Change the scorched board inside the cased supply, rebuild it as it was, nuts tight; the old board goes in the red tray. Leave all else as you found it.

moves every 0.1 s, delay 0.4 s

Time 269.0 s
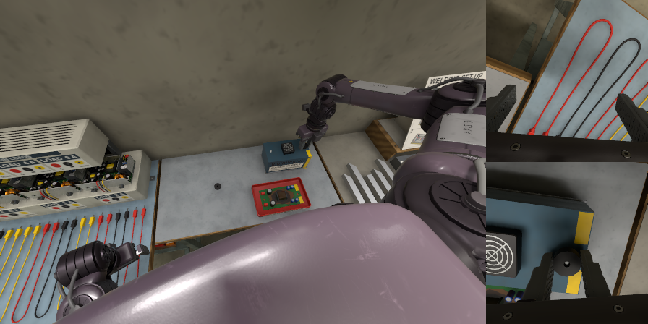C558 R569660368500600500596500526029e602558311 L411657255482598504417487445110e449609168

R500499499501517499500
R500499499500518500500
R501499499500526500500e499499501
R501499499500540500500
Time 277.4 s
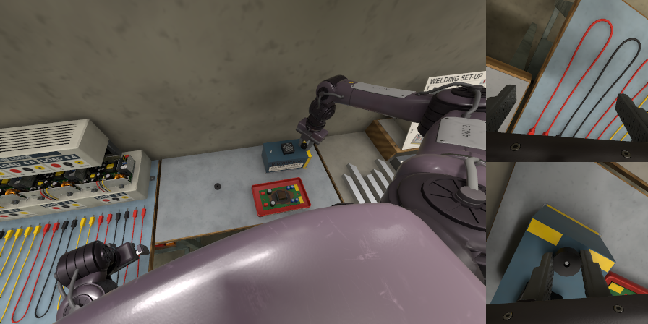C558 R569661368500600500561500421029e602560310 L411657255482598504417487445110e449609167

R501498499500553500500
R501498499500553500500
R501498498500553500500
R501498498500553500500
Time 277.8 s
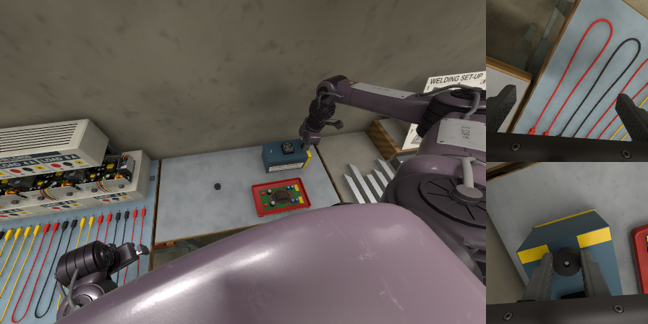C558 R569661368500600500485500401029e602561310 L411657255482598504417487445110e449609167

R501498498500553500500
R501498498500553500500e499500501
R501498498500554500500
R500498498500554500500
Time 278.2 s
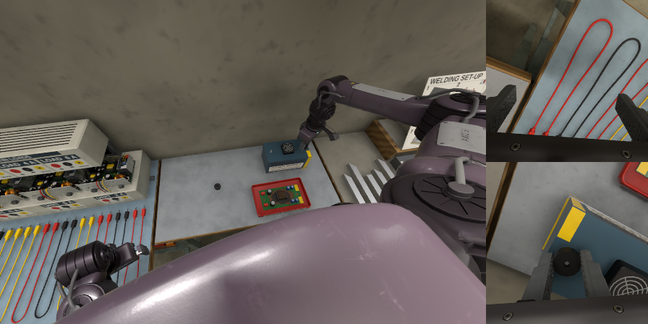C558 R569661368500600500419500442029e602563309 L411657255482598503417487445110e449609167

R500498498500550500500
R500498498500531500500
hold
hold
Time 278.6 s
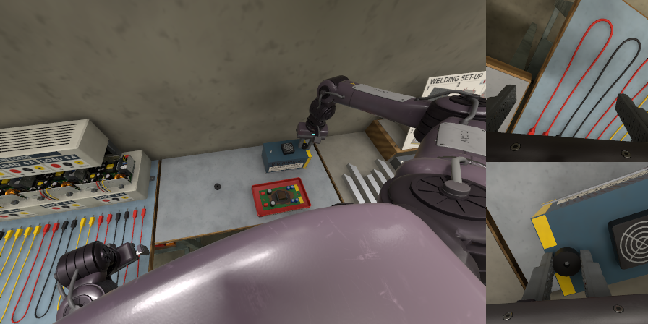C558 R569661369500600501402500519029e602564309 L411657255482598504417487445110e449609167

hold
hold
R500498498500500500512
hold
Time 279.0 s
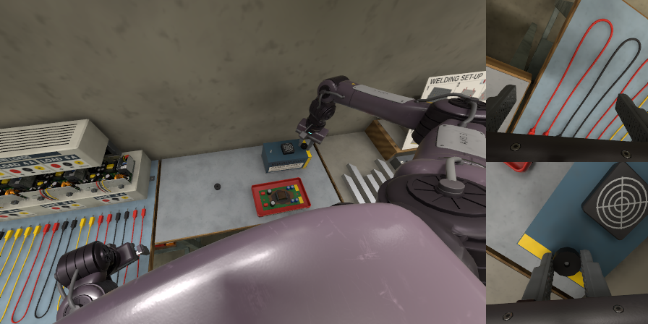C558 R569661368500600500421500562029e602565308 L411657255482598503417487445110e449609167

hold
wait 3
R499499499500496500500
R499499499500478500500
R499499499500458500500
